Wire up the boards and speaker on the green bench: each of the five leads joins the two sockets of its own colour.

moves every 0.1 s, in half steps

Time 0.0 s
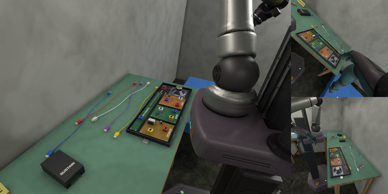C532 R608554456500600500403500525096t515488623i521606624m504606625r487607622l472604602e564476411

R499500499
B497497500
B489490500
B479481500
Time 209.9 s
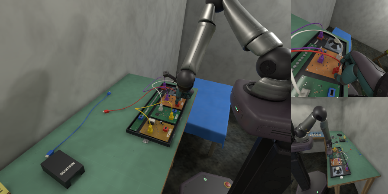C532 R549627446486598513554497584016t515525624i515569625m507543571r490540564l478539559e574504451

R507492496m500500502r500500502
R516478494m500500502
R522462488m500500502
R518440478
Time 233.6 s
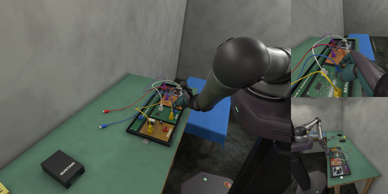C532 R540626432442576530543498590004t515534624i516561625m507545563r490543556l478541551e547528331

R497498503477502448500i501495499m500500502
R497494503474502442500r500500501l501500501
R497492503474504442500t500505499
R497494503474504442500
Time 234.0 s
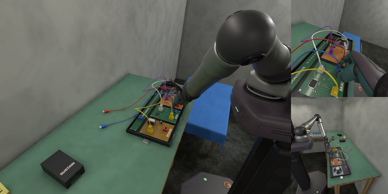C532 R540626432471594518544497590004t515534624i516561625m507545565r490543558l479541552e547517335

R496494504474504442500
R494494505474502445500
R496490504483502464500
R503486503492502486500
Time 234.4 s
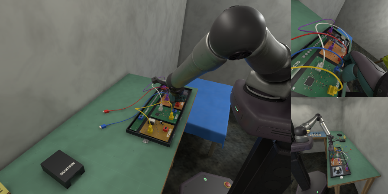C532 R540625432499600505544496590004t515534624i516561625m507545565r490543558l479541552e545516339

R511486498501500501500
R519488494505500512500
R520494492505500512500
R520498492
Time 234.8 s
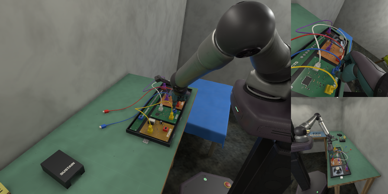C532 R542624431495600507544496590004t515534624i516561625m507545565r490543558l479541552e547514338

R516500496501500504500
hold
R504500502501500501500
hold
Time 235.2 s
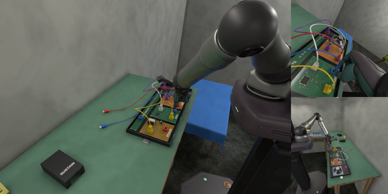C532 R544624431493599508544496590004t515534624i516561625m507545565r490543558l479541552e548514337

hold
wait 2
R503498500
hold
hold
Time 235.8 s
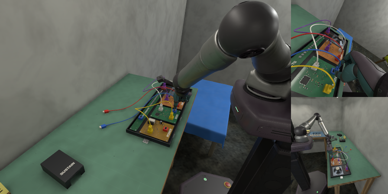C532 R544624431493599508544496590004t515534624i516561625m507545565r490543558l479541552e548514337

hold
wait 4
R503500500502502511500
R503502500505504520500
R506504500505504517500
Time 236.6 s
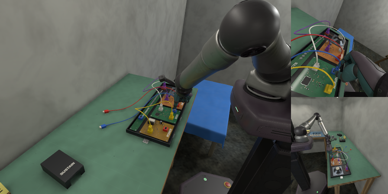C532 R543624431486599510546497589004t515534624i516561625m507545565r490543558l479541552e548513337

R504508502504502510500
R504508502
R503506503
R501504501
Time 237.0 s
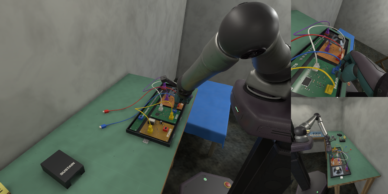C532 R544625431484598512546497589004t515534624i516561625m507545565r490543558l479541552e548514336

R501504499t501505499m499500501r500499501l500499501
hold
R501504501
hold
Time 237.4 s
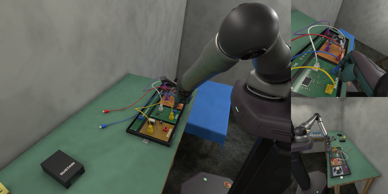C532 R544625431484598512546497589003t515534624i516561625m506545566r490542559l478540553e548515336

hold
hold
Rt502507498i501491497
R501508501500502500500t503519493i503480492m500499501
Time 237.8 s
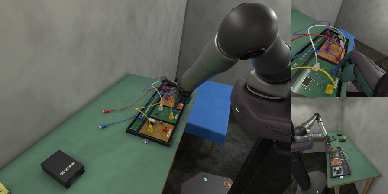C532 R544625431484598512546497589003t516534624i516561625m506545566r490542559l478540553e548515336

R501512501500504500500t504531486i506470485
R500512503501496499500t505534483i507467482m500500499r500501499l500501499
R500512503501488499500t504534483i507467482m500501498r500501498
R500514506497490500500m500501498l500501498
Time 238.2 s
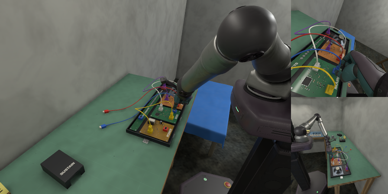C532 R543626431484598512544496590001t516536623i516560625m506545565r490543557l478541552e547516336

R498514504494500503500t504533484m500501498r500501498
R497512503496514501500
R499510499500524500500
R497510497500530500500
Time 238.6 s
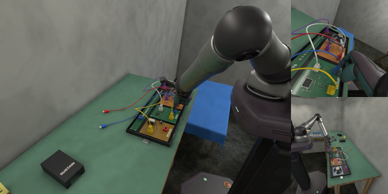C532 R543627431484598512551498586001t514536623i516560625m506545563r490543556l478542551e546516337

R497512497497530500500
R497514497501522499500
R497514497504510496500
R500514500503492497500
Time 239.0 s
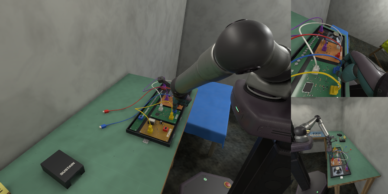C532 R543628431486598515561496580001t513536623i516560625m506545563r490543556l478542551e547522334

R500514503499482501500t507533483
R500514503496482501500
hold
hold
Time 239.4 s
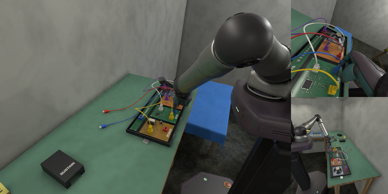C532 R543628431485598513554498584001t514536623i516560624m506545563r490543556l478542551e546519336

R499514501500498500500
hold
hold
R500500503
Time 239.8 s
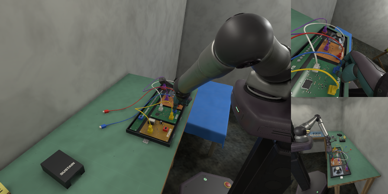C532 R543628431484598513553497585001t514536623i516560624m506545563r490543556l478542551e547519335

R499498501
R499494501
R499490501
R499490501
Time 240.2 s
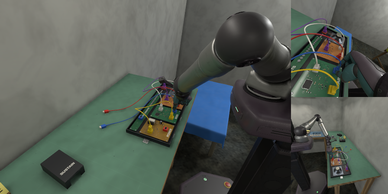C532 R543627431485598513553497585002t513536623i516560625m506545563r490543556l478542551e547518335

hold
hold
R503498500
hold
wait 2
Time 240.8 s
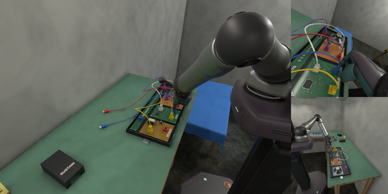C532 R543627431485598513553497585002t513536623i516560625m506545563r490543556l478542551e547518335

R501500501
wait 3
Rt507533484i506469484
R501496501t503517494i503484494
R501494501t500499500i499500500
R501494501t500498500i499502500
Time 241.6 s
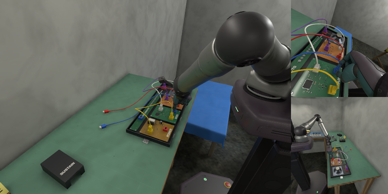C532 R543627431485598513553497585004t513534624i515562625m506545563r490543556l478542551e547518335

Rt500496500i500504500
Rt501491500i500507500m500499503r500498502l500499502
Rt502492500i500508500r500498504l501498503
Ri500503500m500499507r500498507l501498505
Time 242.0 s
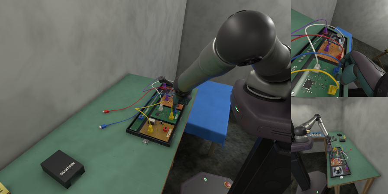C532 R543626431485598513553497585014t514527624i515568625m506544565r490542558l478540553e547518335

Rm500500506l501499503
Rm500500506
Rt500500501m500499504r500500502l500500502
R503496500m500500502r500500502
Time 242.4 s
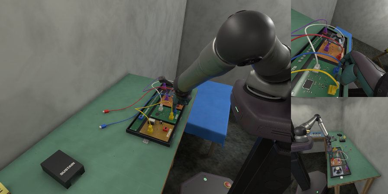C532 R543626431485598513553497585016t515525624i516569625m506543573r490541564l478539557e547518335

R506494500i499500500m500500502r500500502
R513482496r500500502l501500502
R523468492m500500501
R522448482
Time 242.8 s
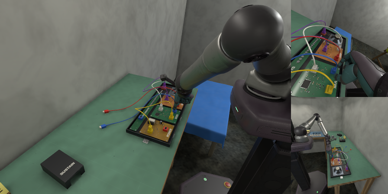C532 R545623430485598513553497585016t515525625i515569625m506543574r490541566l479539559e549515334

R512428472
R496410460
R481394453
R472386449
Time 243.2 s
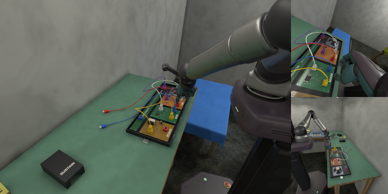C532 R544607423485598513553498585016t515525625i515569625m506543574r490541566l479539559e563507326

R470380449
R475394458
R483416470
R491446484
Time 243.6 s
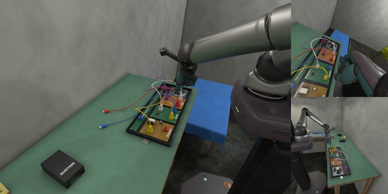C532 R540590416485598512553498585016t515525625i515569625m506543574r490541566l479539559e579501320

hold
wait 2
R501498501
hold
R500498503500498500500
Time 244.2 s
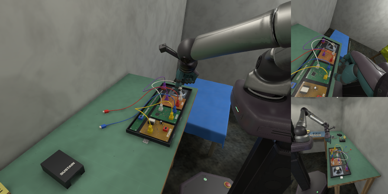C532 R539588415485598513553497585016t515525625i515569625m506543574r490541566l479539559e581500320

R496500501500492500500
R486500499500482497500
R470502497500466494500
R455502495500450494500
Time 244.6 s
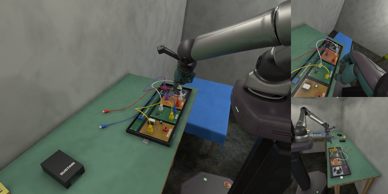C532 R535588415485598511541496591016t515525625i515569625m506543574r490541566l479539559e582499320

R444502495502440493500
R439502493502434493500
R437502493500430492500
R437504493500430492500
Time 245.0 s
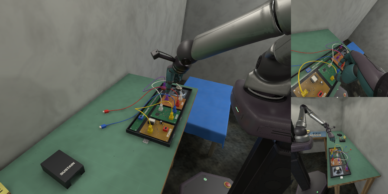C532 R526588414487599506508495600016t515525625i515569625m506543574r490541566l479539559e582493325

R437502493502430493500
R438502492502430493500
R438502492502430493500
R438502492502432493500
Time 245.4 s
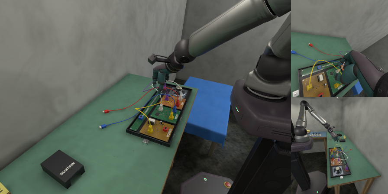C532 R513589412491600502461495592016t515525625i515569625m506543574r490541566l479539559e580483337

R437502493502430493500
R435502492500430492500
R435502492500430492500
R438500492502432493500
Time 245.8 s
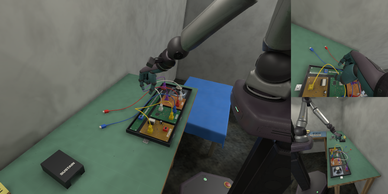C532 R502590410497600500426498568016t515525625i515569625m506543574r490541566l479539559e575475356

R442502493502434496500
R447502492503438497500
R451506494506438500500
R454512494507436505500
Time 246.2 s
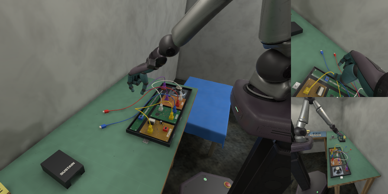C532 R492591409499600502406498535016t515525625i515569625m506543574r490541566l479539559e572471378

R455518493510434507500
R455524493509432510500
R456526491509430510500
R459526491509432510500
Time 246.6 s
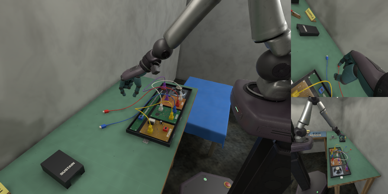C532 R484595407492599507400492494016t515525625i515569625m506543574r490541566l479539559e568474401

R461526493509434510500
R462528491508434512500
R463528493508436512500
R462522497508440512500
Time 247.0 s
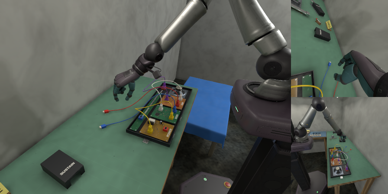C532 R476600405483598508411488455016t515525625i515569625m506543574r490541566l479539559e568487431

R460518498509442513500e533696692
R458516498509440513500e525720654
R458518495509434513500e510718605
R458522493509430513500e495706562
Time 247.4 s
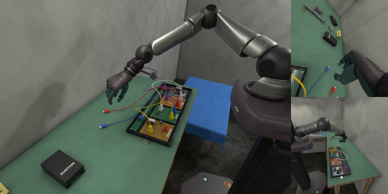C532 R469603405475597507430487429016t515525625i515569625m506543574r490541566l479539559e573522459

R458524493511430512500e475678523
R458526493512430513500e459642497
R458526493512430513500e446610474
R456526491511432512500e438582459
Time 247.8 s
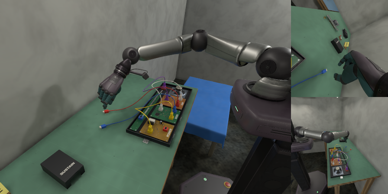C532 R460608404465594500471489405016t515525625i515569625m506543574r490541566l479539559e567548461

R456526491512432510500e426560446
R456526491514430512500e418544434
R458528493512432513500e412534426
R462534494511438512500e420526422
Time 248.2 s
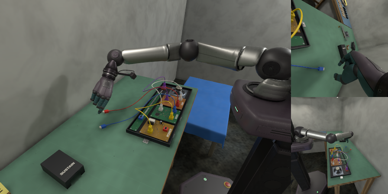C532 R452613403461592491512496401016t515525625i515569625m506543574r490541566l479539559e554558451

R469546496508450509500e429524424
R480562496507466505500e449530436
R490570498506482503500
R497562500
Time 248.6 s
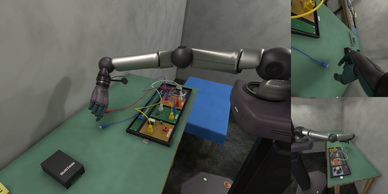C532 R448624402460591487531500405016t515525625i515569625m506543574r490541566l479539559e544563440

R500542500501498501500
R503522500
R503508500
hold
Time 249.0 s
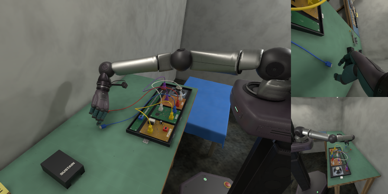C532 R448628402460591487532500405016t515525625i515569625m506543574r490541566l479539559e544565438

hold
R507498502500494500500
R515498505500486500500
R525498510499476501500
R533498513499468501500
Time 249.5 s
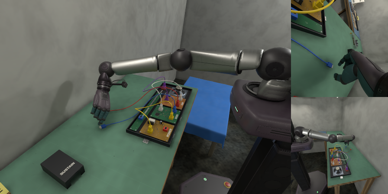C532 R450628402461591485536500407016t515525625i515569625m506543574r490541566l479539559e544565438

R532498511499468501500
R525498510500474500500
R515498505
hold
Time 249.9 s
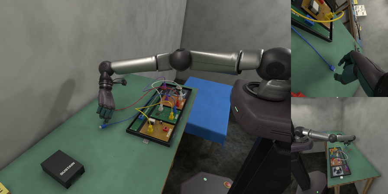C532 R454628404463590478552500414016t515525625i515569625m506543574r490541566l479539559e543565437

R506498500500498500500
R503498500
hold
hold
R504502499495500507500
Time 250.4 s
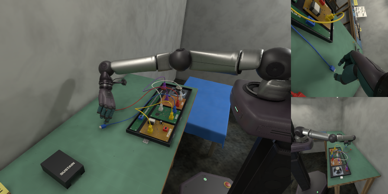C532 R455628404464590477553500415016t515525625i515569625m506543574r490541566l479539559e543565437

R507508499489500518500
R511518500479498533500
R514524501473498544500
R513532499474498543500e564574537
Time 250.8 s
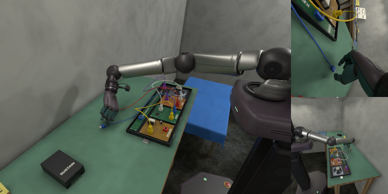C532 R456631404447578466554500416016t515525625i515569625m506543574r490541566l479539559e550571444

R511534498479500533500
R506532497488500519500
R504524499
R501512499
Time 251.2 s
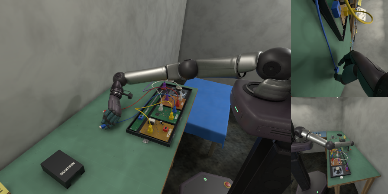C532 R456636403439569461554500416016t515525625i515569625m506543574r490541566l479539559e556580446

R503506500499500501500
hold
hold
Rt501500500
R501498499
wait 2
R501498499
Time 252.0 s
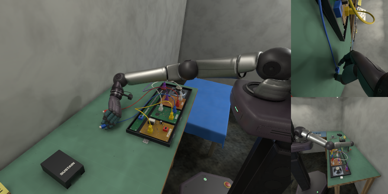C532 R456636403439569461554500416016t515525625i515569625m506543574r490541566l479539559e557580446

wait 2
R501498499t500506500i500496501
Ri500496500
Rt500506500i500495500
R501498499t500505500i500494500
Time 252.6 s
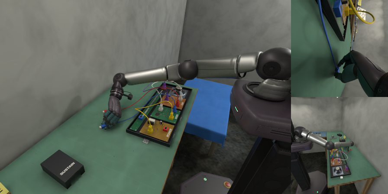C532 R456636403439569461554500416008t515531625i515564626m506543574r490541566l479539559e557580446

Rt500505500
Rt500505500i501494500
Rt501503499i501496499
Rt501509497i502490497m500500498r500500498l500500499
Rt502515494i503484494m500500497r500500497l500500497
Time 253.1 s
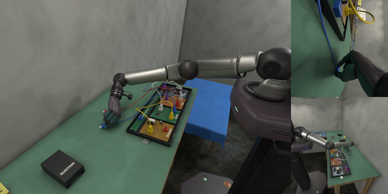C532 R456636403439569461554500416003t515534625i516561626m506544574r490541566l479539559e556580446

Rt502518493i503483493m500500497
R503494500i503482493m500500497r500500497l501501497
R503486500t501517494m500500497r500500497
R503468500m500500497r500500497l501501498
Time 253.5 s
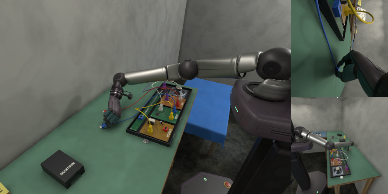C532 R456636403439569461554500416002t515535624i517560626m506544570r490541562l479540556e557580446

R501448499m500500497r500500497l500500498
R501448499
R503464500t503517494m500500497r500501497l500500498
hold
